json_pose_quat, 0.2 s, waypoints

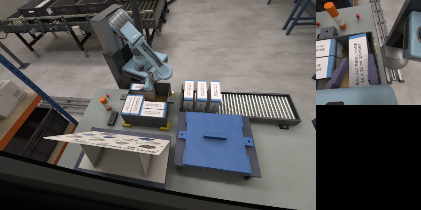R 273 -279 140, -78 -23 -57, -36 92 12, 48. Base. Camera 773 -769 813, -38 46 -80, 85 51 -12
{"arm": {"position": [0.273, -0.279, 0.140], "rotation": [0.460, 0.191, -0.866, 0.034], "gripper": 0.048}, "base": [0.000, 0.000, 0.000]}

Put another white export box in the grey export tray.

{"arm": {"rotation": [0.462, 0.191, -0.866, 0.033], "gripper": 0.039}}
